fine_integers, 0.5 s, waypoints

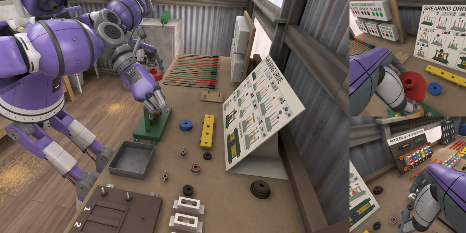R 584 -230 239, 50 26 -82, 46 -89 0, 25, tips 16 19 106, 16 74 108, 6 44 74, -10 40 66. L 476 7 225, 33 -26 -91, -63 -77 -1, 41, tips 14 -10 124, 15 -86 126, 6 -45 63, -10 -43 56. Base. Camera 694 -679 529, -16 80 -58, 98 19 0
58435,-22952,23916,-27895,-6852,-8707,2473,1636,1920,10640,1633,7417,10779,609,4369,7397,-1007,4017,6564,47587,652,22490,27680,-9899,6125,4079,1427,-953,12450,1487,-8570,12552,610,-4494,6271,-989,-4340,5558,0,0,0

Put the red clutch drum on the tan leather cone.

58462,-22870,23878,-27895,-6859,-8695,2497,1639,1915,10642,1654,7345,10772,634,4361,7415,-1009,4016,6573,47184,412,18253,27769,-9635,6072,2580,1641,-3273,12162,1716,-6261,12331,612,-4499,6268,-988,-4348,5560,-2,-14,0
